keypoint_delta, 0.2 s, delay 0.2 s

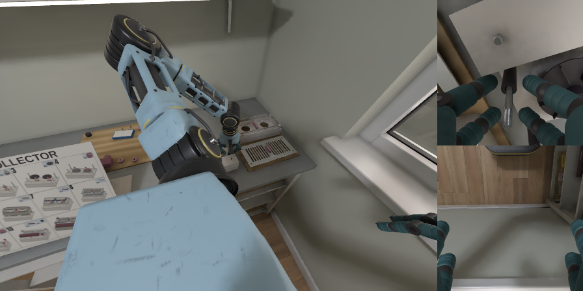R 348 303 9, 0 100 0, -30 0 95, 112, tips 19 -66 131, 19 66 131, -19 66 131, -19 -66 131. L 47 522 436, 3 99 15, -100 3 -1, 23, tips 18 19 131, 19 -20 132, -19 -17 131, -19 17 131. Base. Head 72 49. Camera 578, 0 75 66, 100 0 0

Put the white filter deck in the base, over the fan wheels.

R500500500 L501449503496500499505500499t500501500i500500499m500498500r500503500 B500500500
